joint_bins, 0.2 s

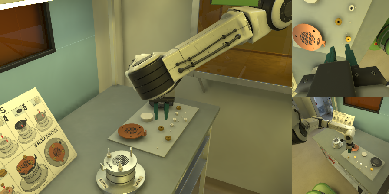R joints -47 68 113 113 -61 -80 -2, 647 -95 118, 0 0 -100, -95 -31 0, 28. Torso joints 550. Base. Camera 397 835 688, 29 -85 -45, -95 -32 0

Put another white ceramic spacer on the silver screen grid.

150 116 124 127 137 119 108 75 128 128 128 128
